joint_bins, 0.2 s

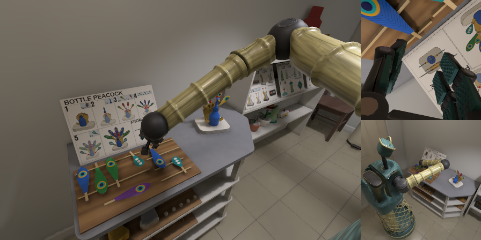R joints 104 22 57 114 48 73 -16, 757 -2 909, 65 -12 -75, 66 57 49, 51. Torso joints 678. Base. Camera 204 158 1376, 74 -40 -54, -45 -89 4

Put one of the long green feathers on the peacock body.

130 111 130 118 159 116 80 116 128 128 128 128
